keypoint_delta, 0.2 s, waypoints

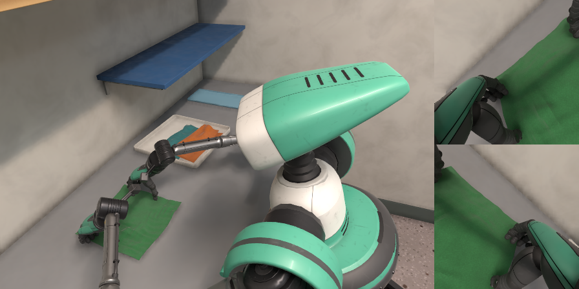R -294 744 800, -1 100 0, -94 0 34, 72, tips 15 3 124, 21 91 126, 4 89 125, -12 91 122, -27 90 109. L -375 744 610, -1 100 1, 89 1 -46, 70, tips 15 -6 124, 21 -91 125, 4 -91 125, -12 -91 122, -27 -93 108. Base. Camera 760, -3 56 83, 100 5 0

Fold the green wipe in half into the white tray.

R502502499510500497493502503t500496500i500503500m501508500r500504500l500506498 L503501499508501495490500505t500508500i500497500m500497500r500497500l500498499 B500500500
